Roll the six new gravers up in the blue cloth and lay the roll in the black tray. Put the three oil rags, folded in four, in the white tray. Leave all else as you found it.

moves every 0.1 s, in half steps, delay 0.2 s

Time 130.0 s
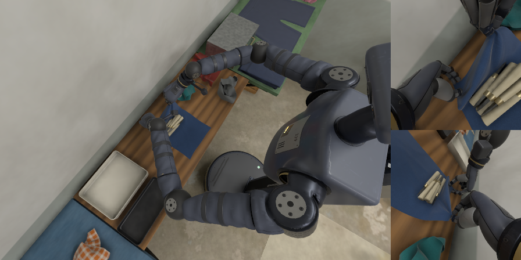C567 R480695368474594522437500423000t515540624i516555625m506545563r490543556l478542551e581640402 L458712340501600499565498424018t515471625i524437625m507438625r490460566l479461559e496654245

Lt500498499i500498500m500499500
L501512497t501488497i500504499m499504499r500500499l500499499
L502510495t502480494i499509497m499508497r500500497l500500497
L506510493t502479493i499511497m499510496
L507510491t502487495m500507497r500500497l501500497
L505506491i499505499m500504499r500500497l501499498
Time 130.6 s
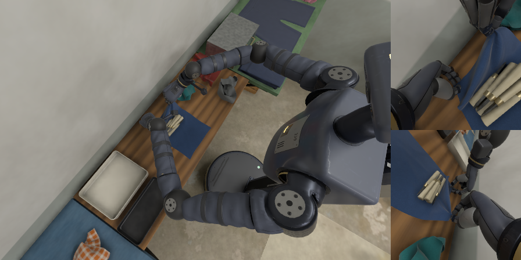C567 R480696368474594522437500423000t515540624i516555625m506545563r490543556l478542551e581640402 L459712339502600499565498424000t516454620i523444623m506445622r491460563l479461557e496654244

L499500503500500500500t501494497m500503499l501499498
Lt501493497i499506498m500504499r500500497l500500498
Li499506498l500500498
L499500498t501492497i499506498m500504499r499500497l500500498
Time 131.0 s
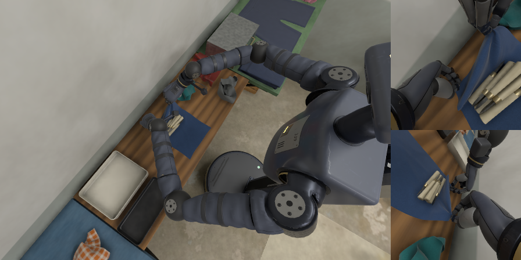C567 R480696368474594522437500423000t515540624i516555625m506545563r490543556l478542551e581640402 L459712339502600499565498424000t516453620i523445624m506447622r491460560l479460554e496654244

Li499506498r499499498l500499498
Lt501491497m500504498
Li499507498r500499499l500499499
Lt499506504i500500501m500500502r500500508l500501508
Li500501502m500500503
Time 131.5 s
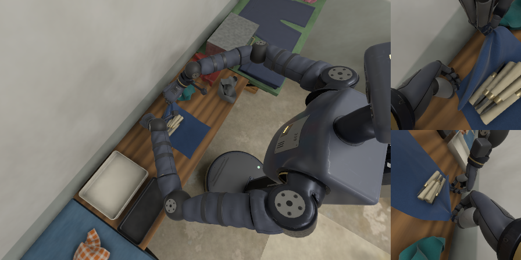C567 R480695368474594522437500423000t515540624i516555625m506545563r490543556l478542551e581640402 L459712339502600499565498424000t516453620i523446624m506448623r490459557l479459552e496654244

Lt499504503i500502501m500501502r500500507
L500496500t499499502i500503501m500503501
L499490498t500497500i500505499m500504500
L499484498t500495500i500506499m500505500
